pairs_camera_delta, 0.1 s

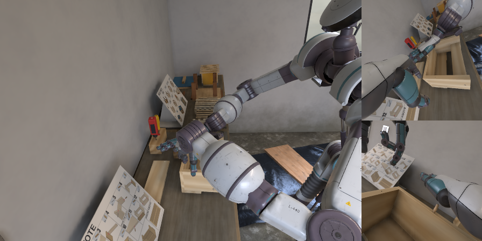R 8 190 1180, -32 93 20, -91 -24 -33, 35, tips 72 128 92, 38 178 119, 6 189 126. L 33 189 977, 9 87 49, 39 42 -82, 41, tips 21 -16 153, 22 -101 155, 8 -54 93. Base. Camera 1704, -9 -87 -49

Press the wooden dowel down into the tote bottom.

R: position x=+2 y=+19 z=+10 rotation rx=-0.3 ry=+0.0 rz=+0.2 grip=-1 thumb thumb_x=+1 thumb_y=+0 thumb_z=+0 middle middle_x=+0 middle_y=-1 middle_z=+0 | L: position x=+0 y=+1 z=+1 rotation rx=+0.0 ry=+0.0 rz=-0.1 grip=+1 thumb thumb_x=+0 thumb_y=+0 thumb_z=+0 index index_x=+1 index_y=+0 index_z=+0 middle middle_x=+1 middle_y=+0 middle_z=+0 | base forward=+0 left=+0 turn_left=+0.0
